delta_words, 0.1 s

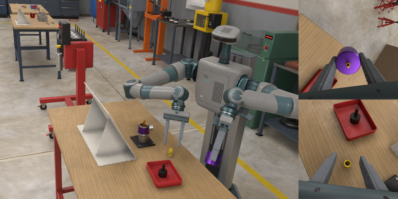R 179 776 1326, -12 82 -55, -98 0 20, 60. L 306 648 1020, -28 84 -47, -22 -53 -82, 57. Base. Camera 850, 3 38 92, 100 -8 0

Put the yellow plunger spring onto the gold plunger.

R down 20 away 1 close 10 L right 0 close 10 B500500500
